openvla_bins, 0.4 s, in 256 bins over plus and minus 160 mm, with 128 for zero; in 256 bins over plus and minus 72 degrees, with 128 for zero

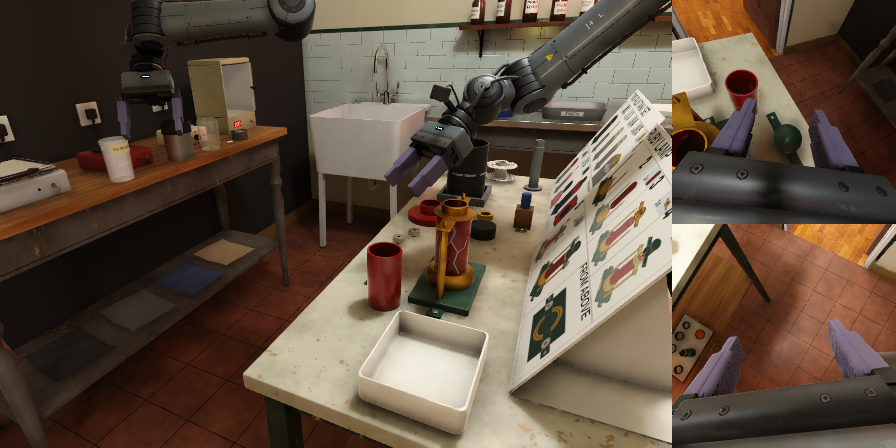R -381 -195 884, 15 97 -18, -98 12 -18, 94. L 120 -74 745, -69 72 -10, -47 -34 81, 60. Base. Camera 415, -4 -91 -40

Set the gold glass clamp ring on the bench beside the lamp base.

128 128 128 128 128 128 255 175 128 90 128 123 126 162 128 128 128
